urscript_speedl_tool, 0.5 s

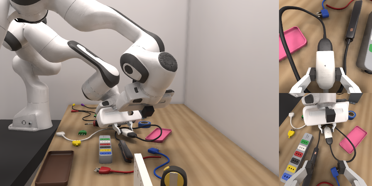R 2 262 1109, -31 71 64, 90 0 44, 50. L -54 379 1248, 39 71 -58, -83 0 -56, 37. Camera 413, 0 17 99, 100 -2 0

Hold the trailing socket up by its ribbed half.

speedl(in_tool([0.000, 0.000, 0.000, 0.00, 0.00, 0.00]), a=5) # right
rq_move(96) # right
speedl(in_tool([0.094, 0.007, -0.016, -0.19, 0.28, 0.17]), a=5) # left
rq_move(166) # left
